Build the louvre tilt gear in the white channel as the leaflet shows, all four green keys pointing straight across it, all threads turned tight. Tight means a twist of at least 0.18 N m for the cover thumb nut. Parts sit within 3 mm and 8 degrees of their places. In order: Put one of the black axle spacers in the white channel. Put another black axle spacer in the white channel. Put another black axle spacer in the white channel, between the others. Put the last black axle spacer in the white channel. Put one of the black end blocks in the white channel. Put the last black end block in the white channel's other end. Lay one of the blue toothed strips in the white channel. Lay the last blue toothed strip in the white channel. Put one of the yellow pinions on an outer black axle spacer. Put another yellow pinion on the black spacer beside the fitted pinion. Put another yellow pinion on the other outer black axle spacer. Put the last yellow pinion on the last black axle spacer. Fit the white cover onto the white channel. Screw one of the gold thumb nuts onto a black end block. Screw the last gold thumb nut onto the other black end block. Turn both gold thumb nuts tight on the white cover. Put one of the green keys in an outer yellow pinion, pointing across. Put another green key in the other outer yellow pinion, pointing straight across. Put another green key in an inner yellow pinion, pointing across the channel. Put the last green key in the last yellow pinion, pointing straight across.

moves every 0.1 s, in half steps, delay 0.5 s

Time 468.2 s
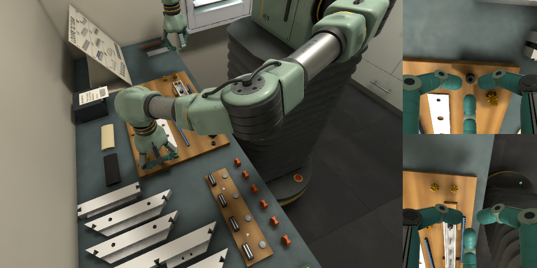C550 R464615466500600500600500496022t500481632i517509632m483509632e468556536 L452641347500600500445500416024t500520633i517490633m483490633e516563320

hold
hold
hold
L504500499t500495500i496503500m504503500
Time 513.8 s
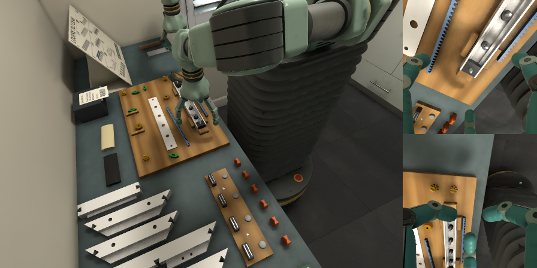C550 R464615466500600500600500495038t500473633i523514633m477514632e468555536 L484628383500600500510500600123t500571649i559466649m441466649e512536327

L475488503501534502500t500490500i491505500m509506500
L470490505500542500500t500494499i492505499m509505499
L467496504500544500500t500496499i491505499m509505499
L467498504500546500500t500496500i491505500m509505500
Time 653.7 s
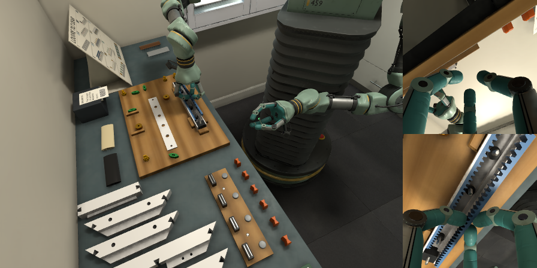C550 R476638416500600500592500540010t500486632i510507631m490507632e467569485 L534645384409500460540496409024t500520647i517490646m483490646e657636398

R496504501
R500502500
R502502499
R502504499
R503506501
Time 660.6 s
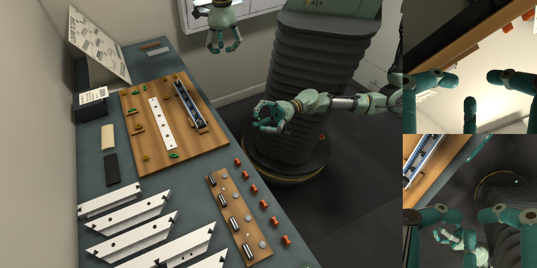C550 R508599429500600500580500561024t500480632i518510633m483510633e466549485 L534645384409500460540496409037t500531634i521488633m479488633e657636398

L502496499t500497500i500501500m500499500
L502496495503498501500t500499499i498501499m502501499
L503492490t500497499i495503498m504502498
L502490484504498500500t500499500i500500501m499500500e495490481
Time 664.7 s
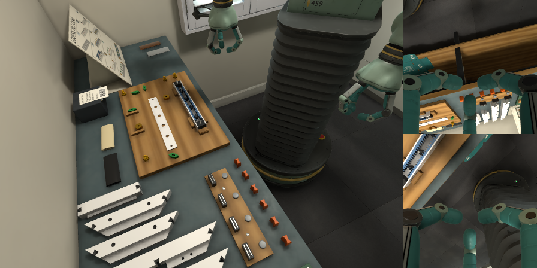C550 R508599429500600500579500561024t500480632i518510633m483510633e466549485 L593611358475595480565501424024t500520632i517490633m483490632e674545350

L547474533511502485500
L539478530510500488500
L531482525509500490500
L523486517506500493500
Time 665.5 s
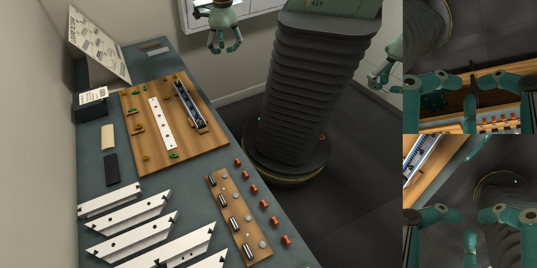C550 R508599429500600500579500561024t500480632i518510633m483510633e466549485 L613601371496600496564500423024t500520632i517490633m483490632e683532355

hold
B502500497
B507500489
B514500476
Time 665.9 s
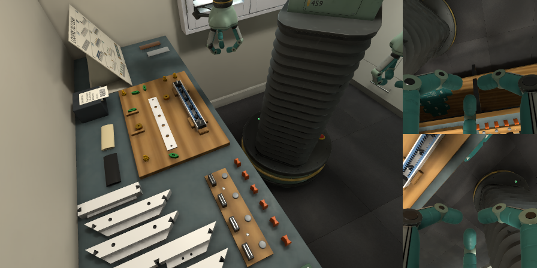C550 R508599429500600500579500561024t500480632i518510633m483510633e466549485 L616599373500600500564500423024t500520632i517490633m483490632e684530356

B521500463
B528499452
B534498442
B538498434
B541498428
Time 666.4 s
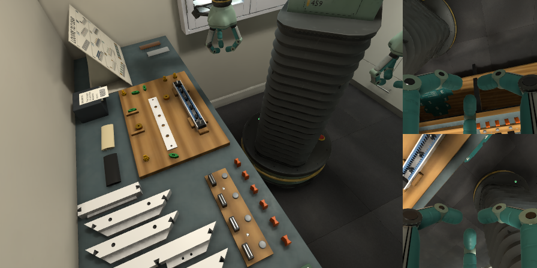C550 R507599431500600500580500559024t500480632i518510633m483510633e466549486 L614599372500600500562500422024t500520632i517490633m483490632e682530354

B544498424
L503496503 B545498422
B544497423
B542497426
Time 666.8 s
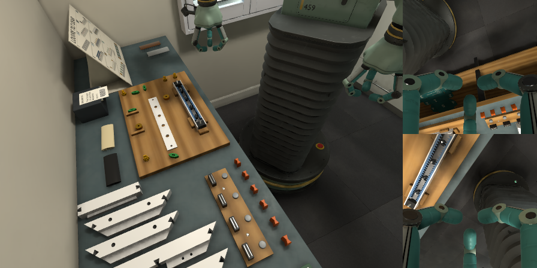C550 R495599435500600500588500547024t500480632i518510633m483510633e463549495 L592599361500600500550500413024t500520632i517490633m483490632e659531336

B540498431
B535499438
B530499448
B524499458
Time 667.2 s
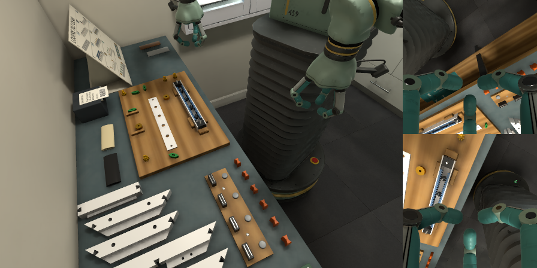C550 R479599446500600500597500525024t500480632i518510633m483510633e462549512 L557599352500600500529500404024t500520632i517490633m483490632e618530313

B518500470
L505498502500500500500 B510500482
L504498500
hold
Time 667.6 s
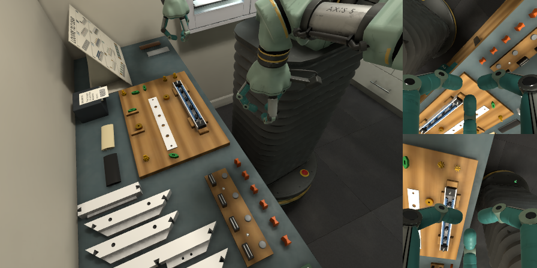C550 R468599458500600500600500508024t500480632i518510633m483510633e464549528 L528599351500600500511500401024t500520632i517490633m483490632e576530300

hold
hold
hold
hold
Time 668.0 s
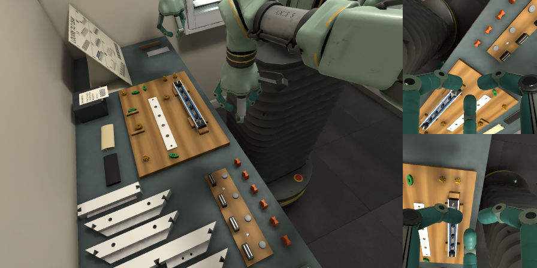C550 R463599465500600500600500498024t500480632i518510633m483510633e466549535 L513599353500600500502500400024t500520632i517490633m483490632e555530297

hold
hold
R492492497
R480490493
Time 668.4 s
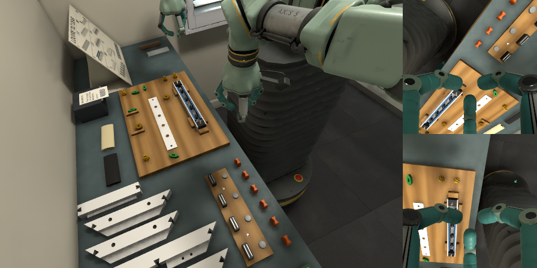C550 R464599465500600500600500498024t500480632i518510633m483510633e466549535 L514599353500600500502500400024t500520632i517490633m483490632e555530297

R458500486
R443514481
R431542477
R427564476
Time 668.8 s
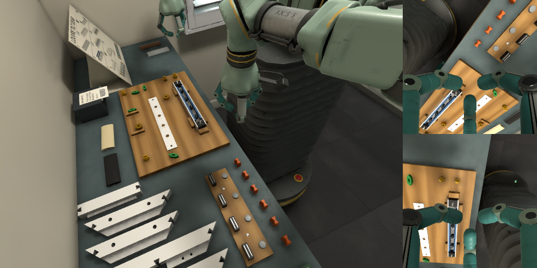C550 R464599465500600500600500498024t500480632i518510633m483510633e466549534 L513599353500600500502500400024t500520632i517490633m483490632e555530297

R434590478501498502500
R443606481
R460610485
R473604491
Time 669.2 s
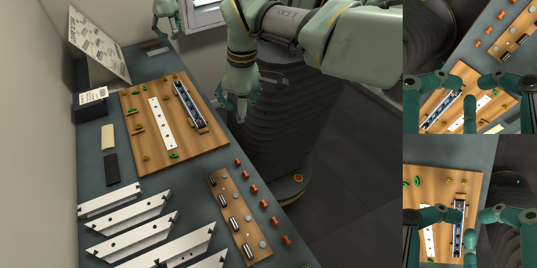C550 R457600463501600500600499498024t500480632i518510633m483510633e465550532 L513599353500600500502500400024t500520632i517490633m483490632e555530297

R485590495
R493576498
R497560499
R500544500
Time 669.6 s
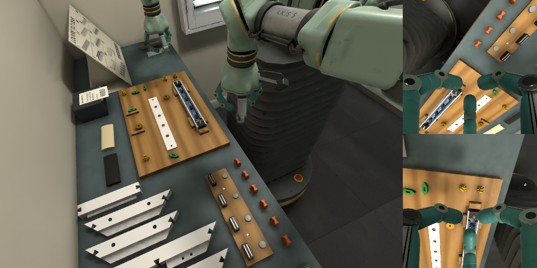C550 R446614459501600500600499499024t500480632i518510633m483510633e462558528 L513599353500600500502500400024t500520632i517490633m483490632e555530297

R500526500
hold
hold
hold
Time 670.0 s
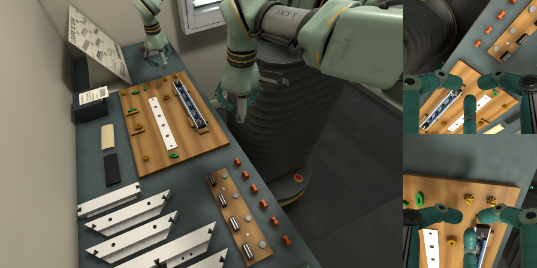C550 R444629458500600500600500499024t500480632i518510633m483510633e462568526 L513599353500600500502500400024t500520632i517490633m483490632e555530297

hold
R502514499
R502530499
R502544499
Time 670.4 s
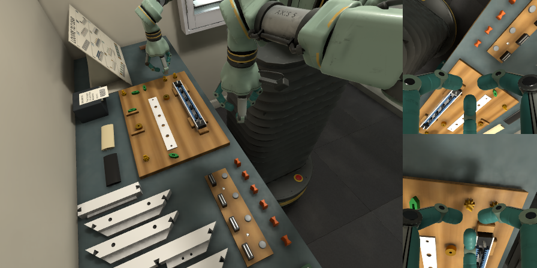C550 R443634458500600500600500499024t500480632i518510633m483510633e462571526 L513599353500600500502500400024t500520632i517490633m483490632e555530297

R502546499
R503540501
R501532502
R503522501
R502512499
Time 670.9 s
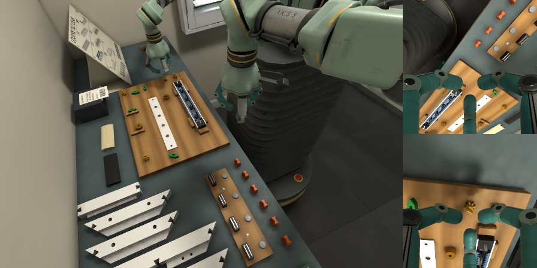C550 R443637458500600500600500499024t500480632i518510633m483510633e462572525 L513599353500600500502500400024t500520632i517490633m483490632e555530297

R502506499
hold
hold
hold
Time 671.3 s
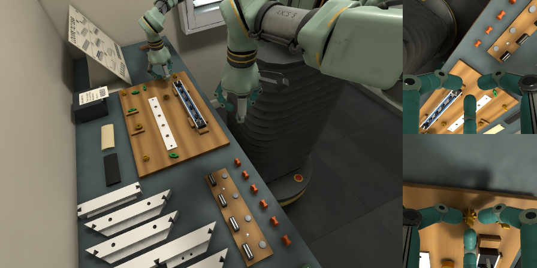C550 R443643458500600500600500499024t500480632i518510633m483510633e463576525 L513599353500600500502500400024t500520632i517490633m483490632e555530297

R503498501t500504500i496498500m504498500
R501498502i495497500m505497500
Rt500504500
R501498502t500504500i495497500m505497500
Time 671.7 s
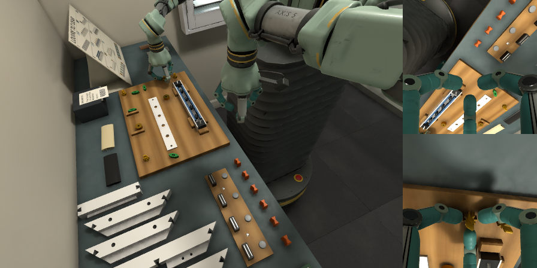C550 R443645458500600500600500499024t500480632i518510633m483510633e463577525 L513599353500600500502500400024t500520632i517490633m483490632e555530297

Rt500504500i495497500m505497500
R503498501t500499500i499499499m501499499
Rt500501498i496498496m504498496
R503498501
R504484499500498500500t500503498
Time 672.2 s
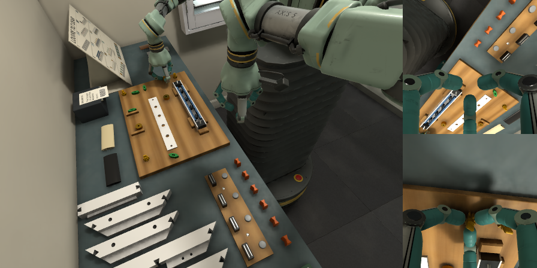C550 R443645458500600500600500499015t500485632i513508633m487508633e463577525 L513599353500600500502500400024t500520632i517490633m483490632e555530297

R508470493500496500500m503498498
R520458480500486500500
R535454463500474500500
R552456440500458500500
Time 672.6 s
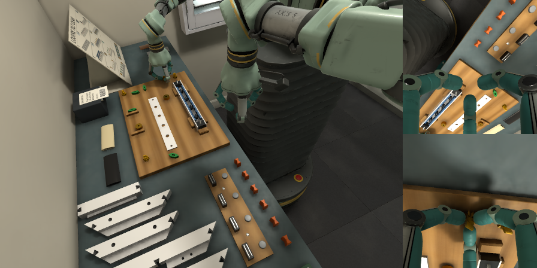C550 R443645458500600500600500499014t500484633i513507633m488507633e463577525 L513599353500600500502500400024t500520632i517490633m483490632e555530297

R567462423500446500500
R572472415500442500500i497497498
R573482417500442500500
R565492428500450500500
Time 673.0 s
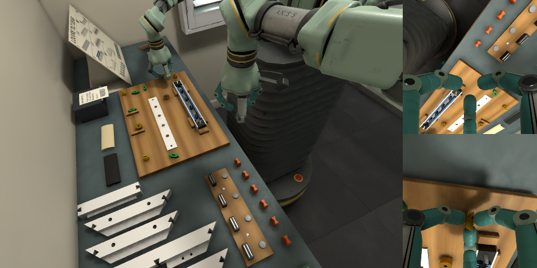C550 R445641456500600500600500503014t500484633i512508632m488507632e463576525 L513599353500600500502500400024t500520632i517490633m483490632e555530297

R554500441500456500500
R541506456499468498500
R529510470499478498500
R517510483
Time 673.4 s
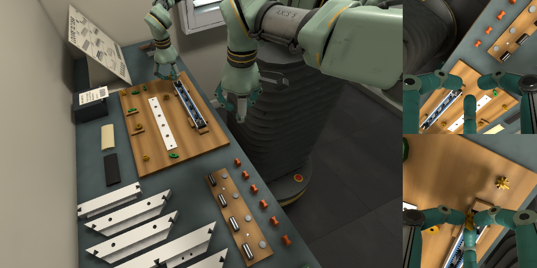C550 R454635445500600500595500530014t500484633i512508632m488507632e458575516 L513599353500600500502500400024t500520632i517490633m483490632e555530297

hold
hold
Ri498496498
hold
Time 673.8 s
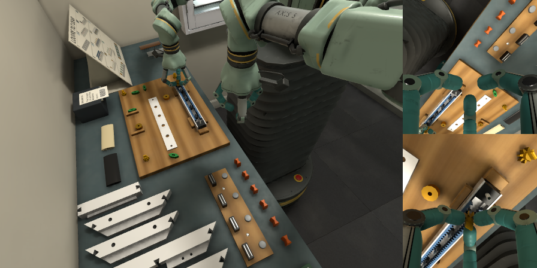C550 R462636436500600500587500550014t500484633i512508632m488507632e455576506 L513599353500600500502500400024t500520632i517490633m483490632e555530297

hold
hold
hold
R501498502t500504497m502497499
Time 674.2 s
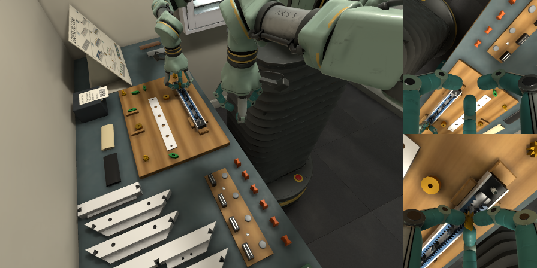C550 R464637434501600500584500554014t500484633i512508632m488507632e454578503 L513599353500600500502500400024t500520632i517490633m483490632e555530297

hold
hold
R503500501500510506500
R503502503500518511500
R505506502500518511500
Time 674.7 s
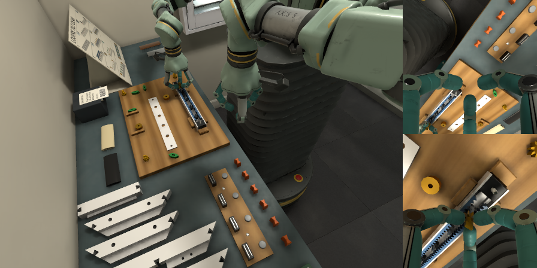C550 R464637434501600500584500554014t500484633i512507633m488507632e454578503 L513599353500600500502500400024t500520632i517490633m483490632e555530297

R503508503
R503510501
R503512501
R501512502
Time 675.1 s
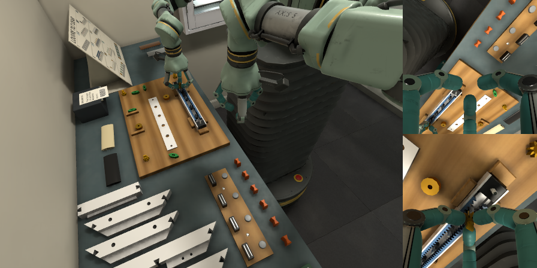C550 R464637434499600500585501552014t500484632i513506633m487506633e454578503 L513599353500600500502500400024t500520632i517490633m483490632e555530297

R501512502
R501508502i497499499m504498497
Rt500502498i498500499m503498497
hold
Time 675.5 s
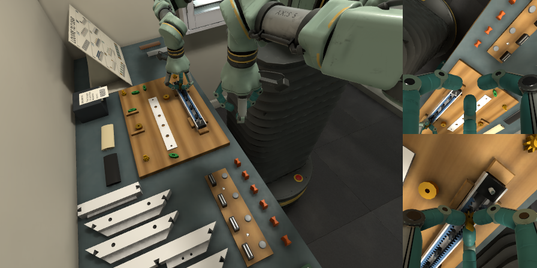C550 R464639434495600500588504547014t500485632i513506633m487506633e454578503 L514599353500600500502500400024t500520632i517490633m483490632e555530297

Ri497500499
Rt500502499i498500499
hold
Rm502499499
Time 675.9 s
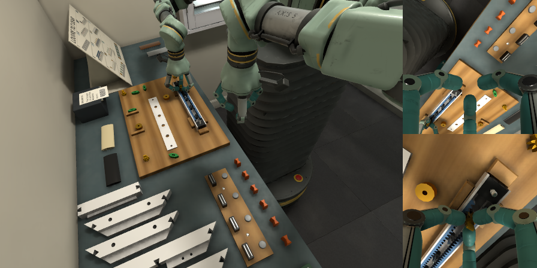C550 R464641434495600500588504547014t500485632i513506633m487506633e455580503 L513599353500600500502500400024t500520632i517490633m483490632e555530297

Rt500501500i499500500m501500500
Rt500499500i501500500m499500500
Rt500498500i502501500m498501500
Rt500496500i504502500m497502500
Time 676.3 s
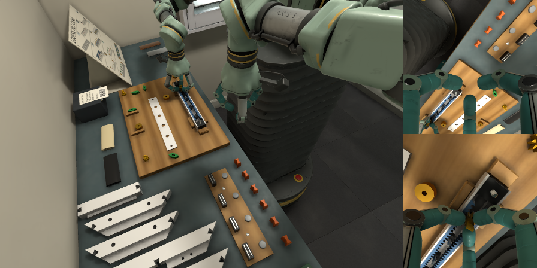C550 R464641434495600500588504547014t500484632i513506633m487506633e455580503 L513599353500600500502500400024t500520632i517490633m483490632e555530297

Rt500497500m496502500
Rm497502500
Rm497502501
R502496499
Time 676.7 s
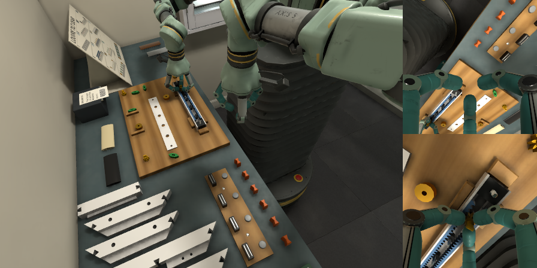C550 R464641434495600500588504547014t500484632i513507633m487506633e455580503 L513599353500600500502500400024t500520632i517490633m483490632e555530297

R502484499
R501470504m498502501e497490499
R496456519i501501500e498476516
R489452538500502500500m500501500
R479458568499504498500
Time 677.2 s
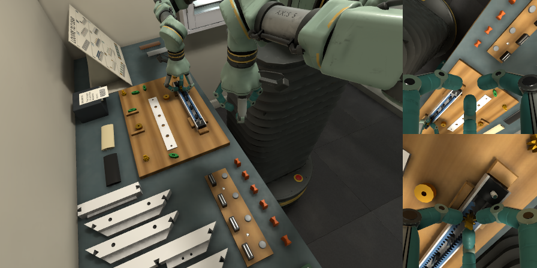C550 R464641434495600500588504547022t500481632i516508633m483508632e455580503 L513599353500600500502500400024t500520632i517490633m483490632e555530297

R471468592499506496500
R465480605500508494500t500500501m501500500
R467490605500508496500
R470496591500506496500
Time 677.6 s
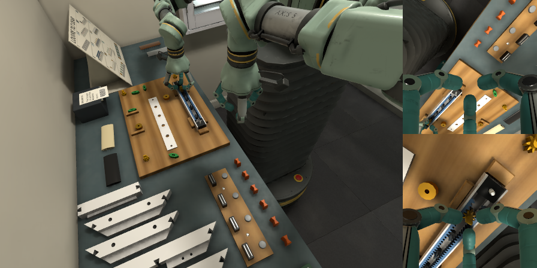C550 R464639434495600500588504547023t500481632i516509633m482509633e455579504 L513599353500600500502500400024t500520632i517490633m483490632e555530297

R475502576
R482506558501504497500
R486510542
hold
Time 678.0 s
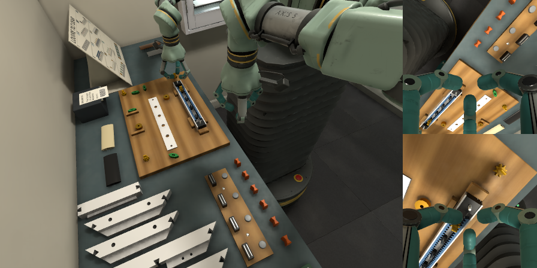C550 R460632447497600500590503544024t500480632i517509633m482510633e458573517 L513599353500600500502500400024t500520632i517490633m483490632e555530297

R498504511
hold
hold
hold
